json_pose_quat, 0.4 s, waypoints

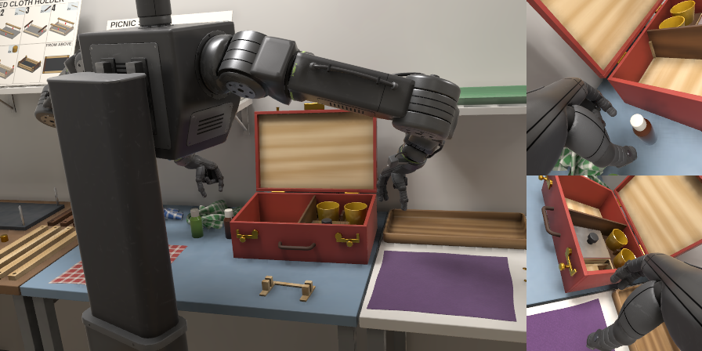R 459 -286 983, 0 0 -100, 47 88 0, 66, tips 13 0 104, 20 79 105, 5 78 106, -8 34 55, -18 33 50. L 400 248 950, -4 -21 -98, -98 19 0, 29, tips 13 -11 105, 12 -68 105, 5 -36 62, -8 -34 55, -18 -33 50. Base. Camera -725 -876 1468, 74 61 -29, 61 -78 -8
{"right": {"position": [0.459, -0.286, 0.983], "rotation": [0.002, -0.241, -0.971, 0.000], "gripper": 0.066, "thumb": [0.013, 0.000, 0.104], "index": [0.020, 0.079, 0.105], "middle": [0.005, 0.078, 0.106], "ring": [-0.008, 0.034, 0.055], "little": [-0.018, 0.033, 0.050]}, "left": {"position": [0.400, 0.248, 0.950], "rotation": [0.082, 0.634, -0.766, 0.070], "gripper": 0.029, "thumb": [0.013, -0.011, 0.105], "index": [0.012, -0.068, 0.105], "middle": [0.005, -0.036, 0.062], "ring": [-0.008, -0.034, 0.055], "little": [-0.018, -0.033, 0.050]}, "base": [0.000, 0.000, 0.000]}

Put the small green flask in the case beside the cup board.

{"right": {"thumb": [0.012, 0.000, 0.104], "middle": [0.005, 0.079, 0.106], "ring": [-0.009, 0.034, 0.055]}, "left": {"position": [0.389, 0.321, 0.928], "rotation": [0.097, 0.672, -0.729, 0.087], "index": [0.013, -0.068, 0.105], "middle": [0.006, -0.036, 0.062]}}
